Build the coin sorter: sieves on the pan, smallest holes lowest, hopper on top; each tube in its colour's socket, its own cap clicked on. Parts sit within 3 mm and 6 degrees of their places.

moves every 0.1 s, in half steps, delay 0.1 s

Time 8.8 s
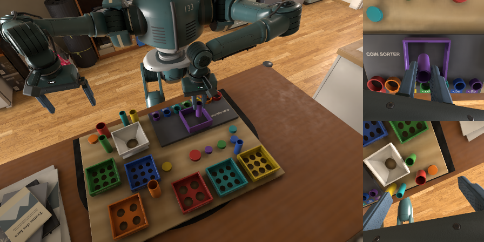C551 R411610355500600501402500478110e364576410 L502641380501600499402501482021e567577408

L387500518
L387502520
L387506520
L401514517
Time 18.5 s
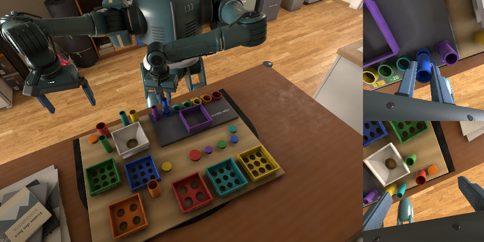C551 R411611355500600501402500478110e364576410 L475648390501600498402502520023e547581402

L500526500
L500534500
L500534500
L500526500
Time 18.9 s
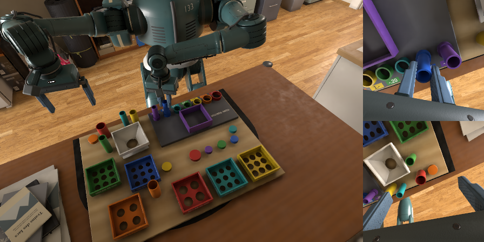C551 R411610356500600501402500478110e364576410 L475651390501600498402502520023e547583401

hold
hold
L502510500
L502504500
hold
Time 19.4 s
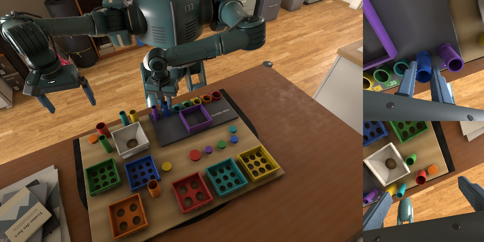C551 R411611356500600501402500478110e364576410 L475652390501600498402502520023e547584401

hold
R509524497500500500460 L500504500500500500510
R518550493500502500460 L502500500
R524578490500504502460 L504476501
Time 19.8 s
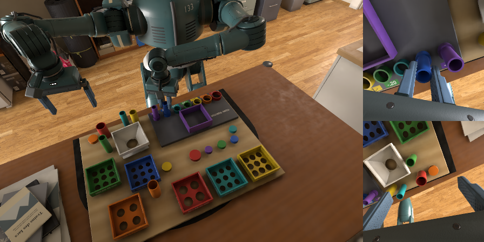C551 R412614355500600501402500478104e364576410 L475652390501600498402501520028e547584401

R528592489500504500460 L508444499
R532600490500504500460 L524422500500498500500
R530600489500504500460e512516480 L547414500500494500500
R524584490498504500463 L575426501502490500500
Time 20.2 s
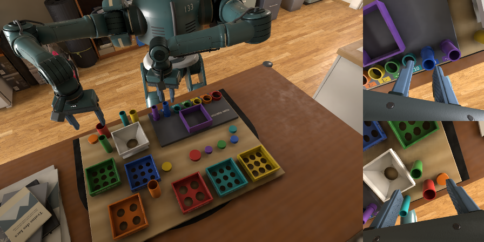C551 R418635353499600501402500482064e366581405 L481638390501600498402501518033e553576404

R518562493 L595448503502488500500
R509536497 L608470501500486500500e598482542
L611484502500486498500
R500500500 L613490502500486498500
